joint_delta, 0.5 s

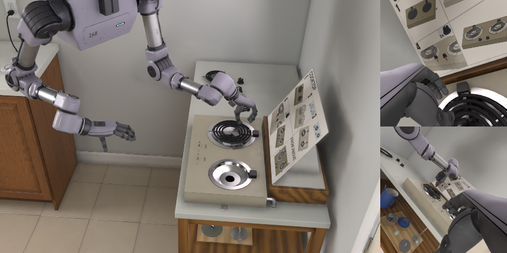R joints -39 7 137 59 -62 -68, 249 -121 162, 27 34 -90, 42 81 42, 96, tips 15 -12 123, 26 105 124, 5 106 125, -16 106 122, -40 102 103. L joints 4 2 92 -32 -78 66, 462 376 118, 2 1 -100, -44 -90 -1, 32, tips 15 -24 123, 23 -70 124, 5 -71 124, -11 -40 65, -27 -38 59. Torso joints 736. Base. Camera 1333 -837 1219, -56 56 -61, 71 71 1

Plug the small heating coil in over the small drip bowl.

R500498500500499499500t500500500i500500500m500500500r500500500l500500500 L499501501501500500506t500504500i500497501m500499501r500501501l500500501 B497501513
